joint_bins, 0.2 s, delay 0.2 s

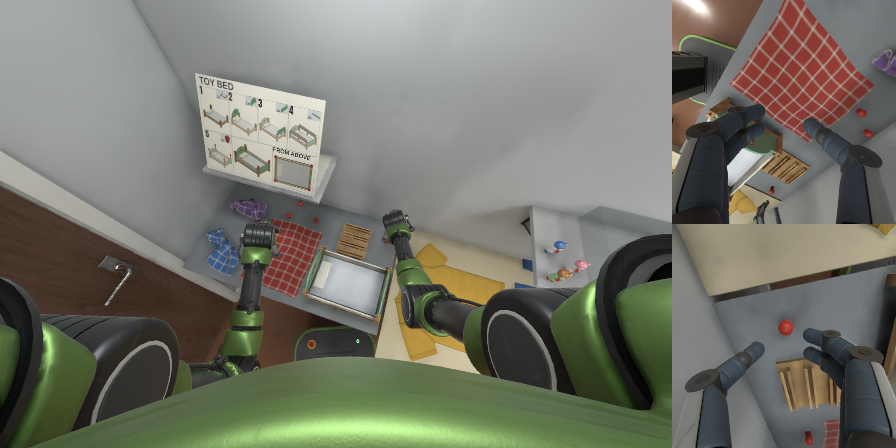R joints 2 10 61 -27 -36 -138, 559 -270 84, 0 0 -100, -89 46 0, 42, tips 0 -30 145, 12 29 146, -12 29 147. L joints -5 -10 109 -13 -60 -160, 463 208 231, 0 0 -100, 98 21 0, 42, tips 0 30 145, 12 -29 147, -12 -29 147. Torso joints 837. Base. Camera 98 -4 1064, 47 -3 -88, -6 -100 0

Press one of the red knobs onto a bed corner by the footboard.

128 129 125 126 130 130 86 128 128 128 128 128 128 128 128 128 128 128 127 128 129 128 85 128 128 128 128 128 128 128 128 128 114 128 128 128
